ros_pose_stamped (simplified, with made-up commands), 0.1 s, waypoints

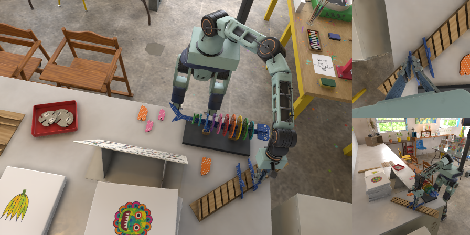R 685 284 82, 17 3 -98, 17 -99 0, 5. Base. Camera 1120 -94 1100, -55 -1 -83, -15 98 9
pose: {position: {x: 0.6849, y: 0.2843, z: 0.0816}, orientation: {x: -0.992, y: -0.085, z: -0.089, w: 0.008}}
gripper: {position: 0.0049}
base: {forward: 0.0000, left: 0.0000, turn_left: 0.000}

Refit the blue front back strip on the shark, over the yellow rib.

pose: {position: {x: 0.6767, y: 0.2730, z: 0.1507}, orientation: {x: -0.996, y: -0.026, z: -0.090, w: 0.003}}
gripper: {position: 0.0000}
base: {forward: 0.0000, left: -0.0002, turn_left: 0.000}
